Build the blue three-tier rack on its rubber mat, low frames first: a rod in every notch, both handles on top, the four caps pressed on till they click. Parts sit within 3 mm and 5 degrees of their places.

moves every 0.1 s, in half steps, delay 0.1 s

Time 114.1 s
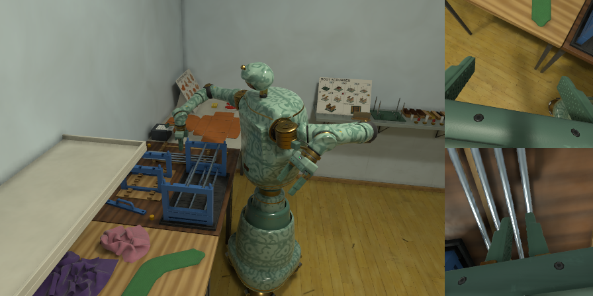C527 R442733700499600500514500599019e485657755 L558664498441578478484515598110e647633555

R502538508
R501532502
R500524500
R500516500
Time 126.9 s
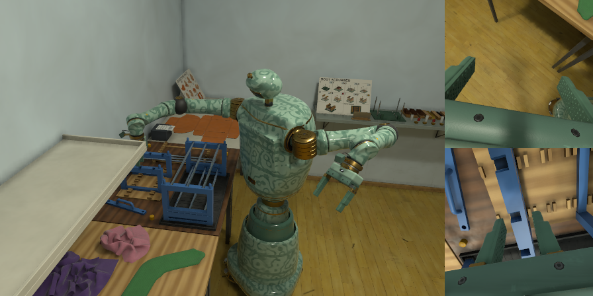C527 R401705610500600500516500599036e447649666 L589664475447578467465515592110e664633549

R502508499
R501518497
R501528497
R501534497
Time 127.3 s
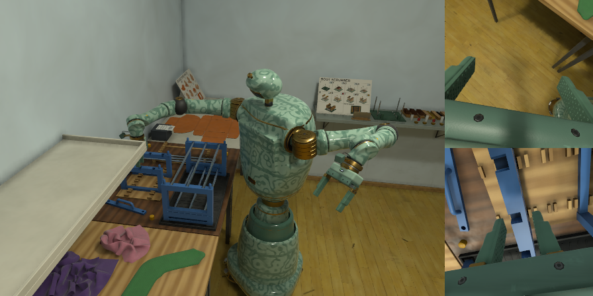C527 R401707610500600500516500599036e447650666 L589664475447578467465515592110e664633549

R500534500
R500530500
R501522502
R503512501
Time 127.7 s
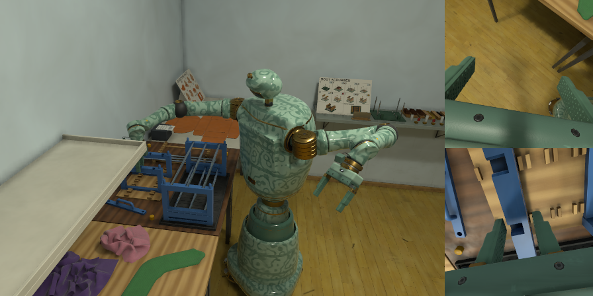C527 R401715609500600500516500599036e447654665 L589664475447578467465515592110e664633549

hold
hold
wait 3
R501498497
hold
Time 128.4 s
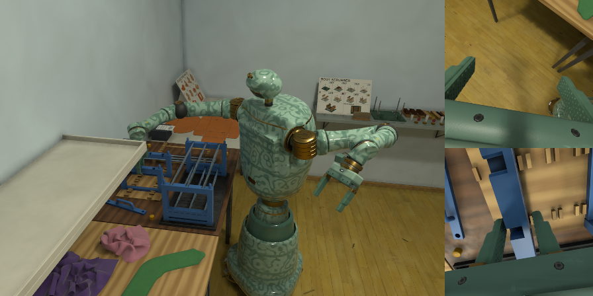C527 R401716609500600500516500599036e447654665 L589664475447578467465515592110e664633549

hold
hold
R501500502500500500464
hold
hold
